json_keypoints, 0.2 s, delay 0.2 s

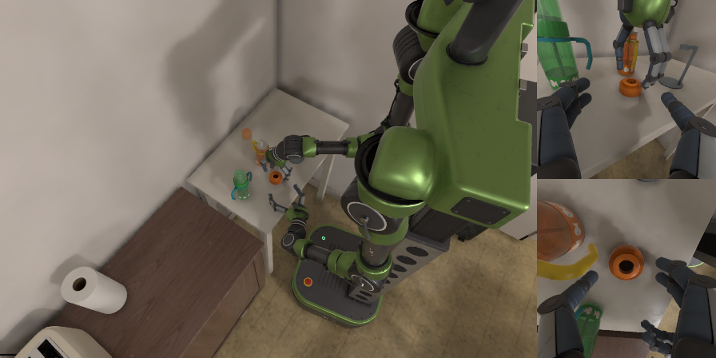R 436 -103 854, 0 0 -100, -100 0 0, 80, tips 0 -49 145, 12 48 147, -12 49 147. L 367 -22 860, 74 -66 -12, -67 -75 0, 98, tips 0 58 145, 12 -57 147, -12 -57 146. Camera 158 570 2048, 21 -46 -86, -92 -39 -2
{"right": {"points": [435.8, -103.9, 974.4, 485.8, -103.4, 854.4, 385.9, -103.2, 854.4], "thumb": [0.0, -48.9, 145.4], "index": [11.5, 47.6, 146.7], "middle": [-11.5, 48.7, 146.9]}, "left": {"points": [277.8, 57.4, 873.6, 327.3, -66.1, 859.9, 406.0, 22.0, 859.7], "thumb": [0.0, 58.2, 145.3], "index": [11.5, -57.2, 146.6], "middle": [-11.5, -56.9, 146.4]}}

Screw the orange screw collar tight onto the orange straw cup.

{"right": {"points": [435.7, -101.9, 944.6, 479.5, -102.6, 824.9, 393.6, -102.4, 824.3], "thumb": [0.0, -40.9, 145.4], "index": [11.5, 39.9, 146.7], "middle": [-11.5, 43.3, 146.9]}, "left": {"points": [278.1, 57.6, 873.5, 327.4, -66.1, 859.8, 406.5, 22.4, 859.5], "thumb": [0.0, 58.5, 145.3], "index": [11.5, -57.6, 146.5], "middle": [-11.5, -57.2, 146.4]}}
